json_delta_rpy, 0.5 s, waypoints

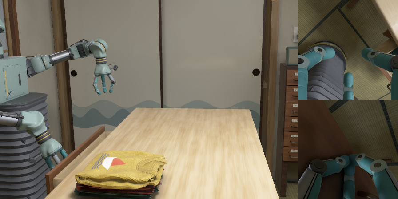R 519 -368 721, 50 0 -87, -43 87 -25, 0, tips 0 -4 145, 6 4 146, -4 5 145. L 507 222 949, 9 -1 -100, 98 -17 9, 52, tips 0 34 146, 29 -17 147, -30 -17 147. Base. Camera 1127 -1636 1290, -19 96 -20, 98 19 -3

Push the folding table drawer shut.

{"right": {"position": {"x": 37.7, "y": -0.3, "z": 0.6}, "rotation": {"roll": -0.2, "pitch": -2.0, "yaw": 0.0}, "grip": 0.21, "thumb": {"thumb_x": 0.0, "thumb_y": 21.5, "thumb_z": -14.6}, "index": {"index_x": -30.1, "index_y": -17.9, "index_z": -23.8}, "middle": {"middle_x": 24.9, "middle_y": -17.1, "middle_z": -21.9}}, "left": {"position": {"x": 0.2, "y": 0.1, "z": -0.2}, "grip": 0.37, "thumb": {"thumb_x": 0.0, "thumb_y": 0.3, "thumb_z": 0.4}, "index": {"index_x": 0.0, "index_y": -0.1, "index_z": -0.1}, "middle": {"middle_x": 0.0, "middle_y": -0.5, "middle_z": 0.2}}, "base": {"forward": 0.1, "left": 0.0, "turn_left": 0.0}}
